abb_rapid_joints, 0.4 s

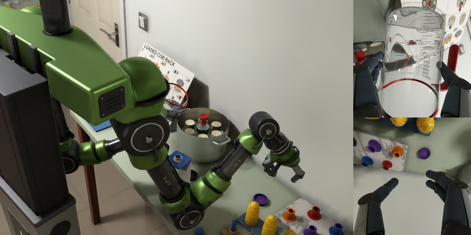R joints 22 15 126 -25 -101 -128, 524 -421 1065, 34 6 -94, -17 98 0, 58, tips 0 -38 146, 12 36 147, -12 37 146. L joints -38 -3 114 -94 -91 -55, 551 138 1065, 90 32 -31, -16 88 45, 111, tips 0 61 146, 12 -64 147, -12 -70 147. Torso joints 645. Base. Camera -380 -765 1902, 61 55 -57, 69 -72 3
T_ROB_R: MoveAbsJ [22.0,15.2,125.6,-24.5,-101.4,-128.1], vmax, fine, tool0;
T_ROB_R: g_MoveTo 57.5;
T_ROB_R: Set_thumb [0.0,-38.1,145.8];
T_ROB_R: Set_index [11.5,36.4,146.7];
T_ROB_R: Set_middle [-11.5,36.6,146.5];
T_ROB_L: MoveAbsJ [-37.7,-2.5,114.3,-93.6,-90.5,-54.7], vmax, fine, tool0;
T_ROB_L: g_MoveTo 111.0;
T_ROB_L: Set_thumb [0.0,60.8,145.9];
T_ROB_L: Set_index [11.5,-64.3,146.9];
T_ROB_L: Set_middle [-11.5,-70.3,147.3];
Set_torso [644.5];
Set_base [0.0,0.0,0.0];

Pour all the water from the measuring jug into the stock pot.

T_ROB_R: MoveAbsJ [22.0,15.1,125.7,-24.5,-101.4,-128.2], vmax, fine, tool0;
T_ROB_R: g_MoveTo 58.2;
T_ROB_R: Set_thumb [0.0,-38.0,145.9];
T_ROB_R: Set_index [11.5,36.8,146.7];
T_ROB_R: Set_middle [-11.5,37.5,146.7];
T_ROB_L: MoveAbsJ [-38.0,-3.1,110.2,-103.2,-86.5,-60.9], vmax, fine, tool0;
T_ROB_L: g_MoveTo 96.1;
T_ROB_L: Set_thumb [0.0,38.4,147.5];
T_ROB_L: Set_index [11.5,-43.0,149.8];
T_ROB_L: Set_middle [-11.5,-55.8,151.4];
